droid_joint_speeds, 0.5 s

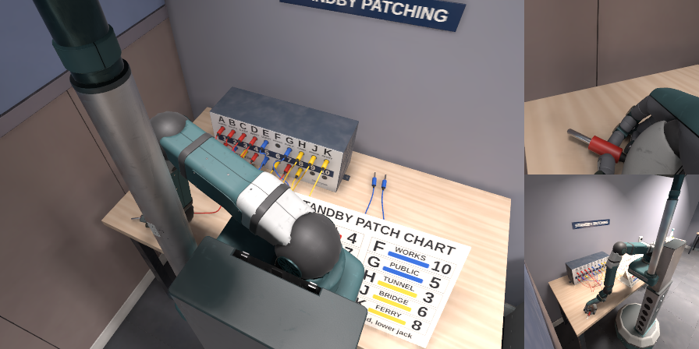R joints -78 71 101 -45 50, 144 591 -3, -37 48 -80, 76 65 4, 3, tips 19 32 106, 19 57 108, 7 44 70. Torso joints 698. Base. Camera -233 -90 963, 56 33 -76, 46 -89 -5

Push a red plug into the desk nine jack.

[0.00, -0.06, 0.05, 0.01, 0.00, 1.00, 0.004, 0.036, -0.019, 0.008, -0.031, -0.023, 0.000, 0.002, -0.009, 0.000, 0.000, 0.000, 0.000]
